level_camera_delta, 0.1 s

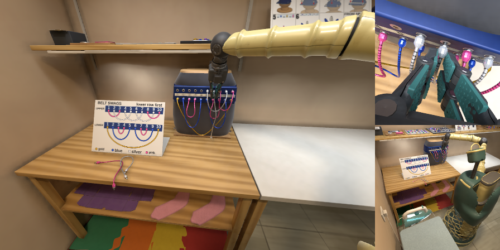R 141 170 681, 4 89 44, 100 0 -10, 12. Head -9 28. Camera 1290, 0 47 88, 100 0 0

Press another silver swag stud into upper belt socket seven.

R500500507501500500491
